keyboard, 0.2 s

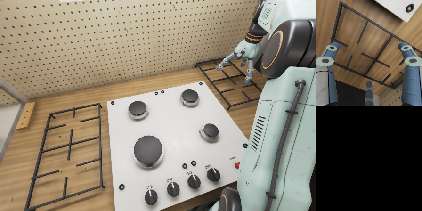R 391 412 534, 1 100 -5, -25 5 97, 142, tips 0 -82 146, 71 41 146, -71 41 146. Base. Head -17 53. Camera 1350, 0 79 61, 100 0 0

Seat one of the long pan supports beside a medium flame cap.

> d38 f12 w21 q1
